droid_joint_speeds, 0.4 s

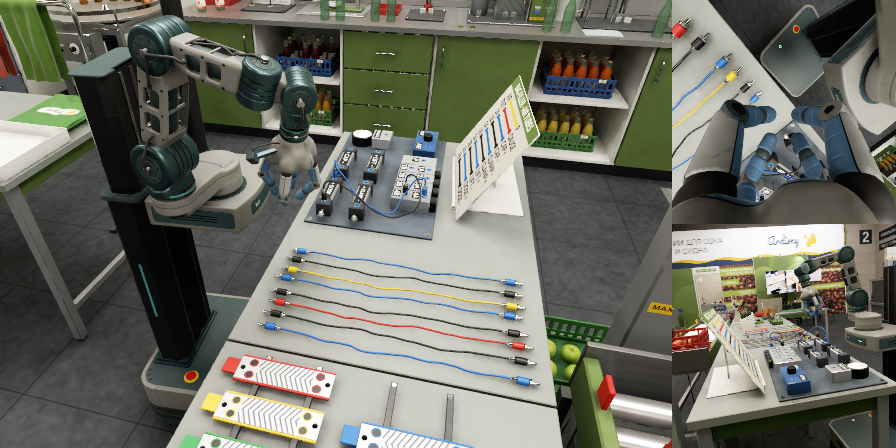R joints 103 -88 6 106 -36 79 -72, 307 -158 1015, -18 16 -97, -3 98 17, 35, tips 0 -27 158, 27 0 158, 0 27 158, -27 0 157. Torso joints 567. Base. Camera 572 -1043 1584, -14 80 -59, 99 17 -1

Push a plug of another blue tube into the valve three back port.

[-0.07, -0.18, 0.36, -0.32, 0.11, 0.38, -1.04, 0.78, 0.000, 0.000, 0.000, 0.000, 0.000, 0.000, 0.000, 0.000, 0.000, 0.000, 0.000, 0.000, 0.000, 0.000, 0.000, 0.000]
